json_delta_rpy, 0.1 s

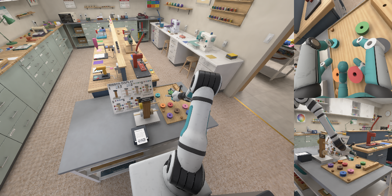R 687 -277 102, 76 20 -62, -61 -7 -79, 60, tips 0 -53 147, 50 -17 147, 24 32 147, 13 -17 94, -39 -12 147. Base. Camera 20 162 844, 67 -20 -71, -28 -96 0

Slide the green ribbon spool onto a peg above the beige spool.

{"arm": {"position": {"x": 14.2, "y": -9.6, "z": -2.5}, "rotation": {"roll": -4.0, "pitch": -0.2, "yaw": 0.5}}}
